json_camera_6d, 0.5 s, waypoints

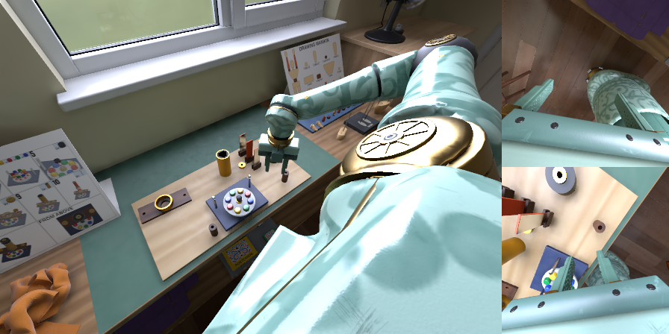R 79 5 640, 0 65 76, 98 14 -12, 40. L -308 589 356, 0 65 76, 61 -60 52, 110. Base. Head -52 49. Camera 1326, 0 -65 -76
{"right": {"position": [0.079, 0.005, 0.640], "rotation": [0.187, -0.746, 0.639, 0.982, 0.144, -0.120], "gripper": 0.040}, "left": {"position": [-0.308, 0.589, 0.356], "rotation": [-0.793, -0.463, 0.397, 0.609, -0.602, 0.516], "gripper": 0.110}, "base": [0.000, 0.000, 0.000], "head": [-0.916, 0.862]}

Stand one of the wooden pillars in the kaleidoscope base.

{"right": {"position": [0.124, 0.003, 0.684], "rotation": [0.296, -0.728, 0.618, 0.955, 0.223, -0.194], "gripper": 0.040}, "left": {"position": [-0.308, 0.589, 0.356], "rotation": [-0.793, -0.463, 0.397, 0.609, -0.602, 0.516], "gripper": 0.110}, "base": [0.000, 0.000, 0.000], "head": [-0.915, 0.862]}
